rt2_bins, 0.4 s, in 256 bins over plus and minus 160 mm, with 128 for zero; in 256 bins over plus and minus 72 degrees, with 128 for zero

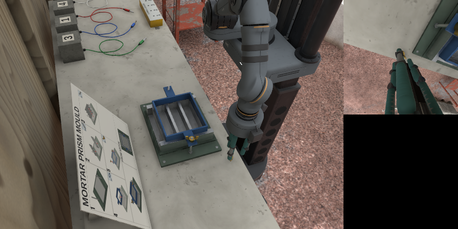R 289 361 64, 0 0 -100, 91 -41 0, 42. Base. Camera 670 805 894, -21 -61 -77, -95 31 1

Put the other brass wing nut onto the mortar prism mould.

0 129 122 102 128 128 124 188 128 128 128
